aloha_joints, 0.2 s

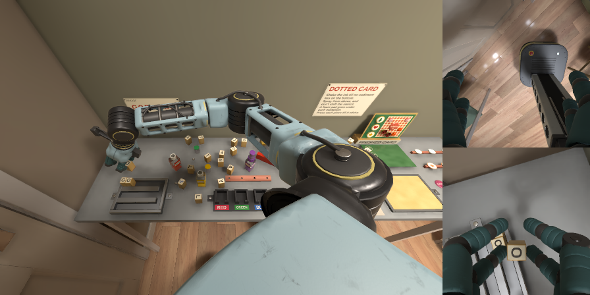R joints 72 31 -79 91 59 -67 124, 586 -60 119, 42 22 -88, 47 -88 1, 16, tips 19 -16 131, 19 16 131, -19 19 132, -19 -18 132. L joints 148 81 -116 141 119 -103 151, 282 259 297, 0 0 -100, 0 -100 0, 112, tips 19 66 131, 19 -66 131, -19 -66 131, -19 66 131. Torso joints 699. Base. Head -46 50. Camera 107 -54 595, 45 -46 -77, -71 -70 0
[2.578, 1.422, -2.030, 2.465, 2.083, -1.795, 2.639, 1.00, 0.019, 0.066, 0.131, 0.019, -0.066, 0.131, -0.019, -0.066, 0.131, -0.019, 0.066, 0.131, 1.252, 0.540, -1.383, 1.591, 1.025, -1.176, 2.157, 0.14, 0.019, -0.016, 0.131, 0.019, 0.016, 0.131, -0.019, 0.019, 0.132, -0.019, -0.018, 0.132, 0.699, 0.000, 0.000, 0.000, -0.794, 0.873]

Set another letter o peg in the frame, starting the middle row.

[2.577, 1.421, -2.031, 2.464, 2.082, -1.794, 2.639, 1.00, 0.019, 0.066, 0.131, 0.019, -0.066, 0.131, -0.019, -0.066, 0.131, -0.019, 0.066, 0.131, 1.222, 0.453, -1.417, 1.595, 1.054, -1.101, 1.989, 0.14, 0.019, -0.016, 0.131, 0.019, 0.017, 0.131, -0.019, 0.013, 0.131, -0.019, -0.012, 0.130, 0.700, 0.000, 0.000, 0.000, -0.793, 0.873]
